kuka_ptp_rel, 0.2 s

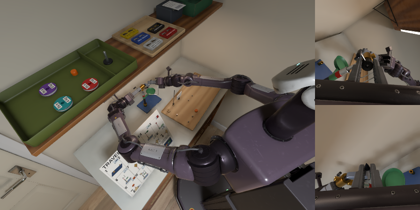R joints 67 5 -81 52 -10 -5 -63, 735 163 217, 64 68 -35, 29 -64 -71, 12. L joints 59 46 -76 46 -1 68 -60, 690 266 235, 42 -91 0, -53 -24 81, 24. Torso joints 834. Base. Camera 15 390 988, 54 -20 -81, -41 -91 -5

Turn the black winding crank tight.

R: GRIP(0.4)
L: PTP_REL {A1 0.17, A2 -0.11, A3 -2.21, A4 -0.24, A5 6.06, A6 0.16, A7 -8.03}
L: GRIP(33.9)
